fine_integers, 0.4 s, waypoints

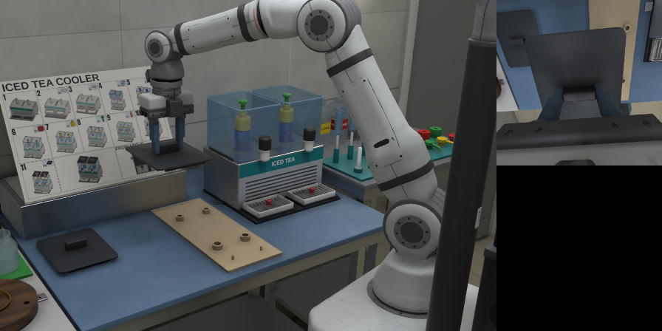R 608 155 252, 0 1 -100, -19 -98 -1, 49. Camera -405 960 691, 64 -68 -35, -72 -69 2
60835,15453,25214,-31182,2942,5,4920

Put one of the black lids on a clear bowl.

64303,2475,31642,-31224,2958,-8,3924
